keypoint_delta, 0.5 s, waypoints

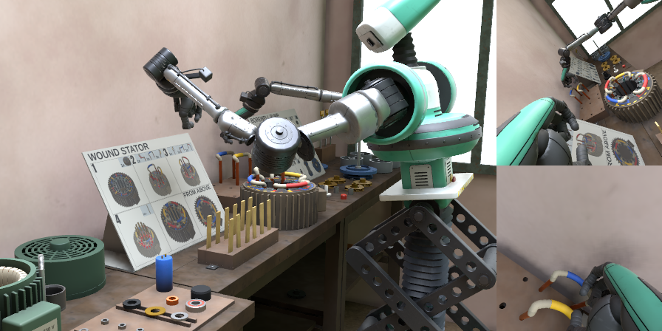R -38 319 2082, 7 100 -3, -88 7 46, 12, tips 18 27 106, 18 66 108, 7 43 74, -10 40 66, -21 39 60. L -138 189 1550, 8 96 28, -30 29 -91, 13, tips 18 -27 106, 17 -67 108, 6 -43 74, -10 -40 66, -22 -39 60. Base. Camera 1250, 0 18 98, 100 -1 0

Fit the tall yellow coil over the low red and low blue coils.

R504540499504500497496501502t500500500i500500500m500500500r500500500l500500499 L500500500499501496501499504t500500500i500500499m500500500r500500500l501500499
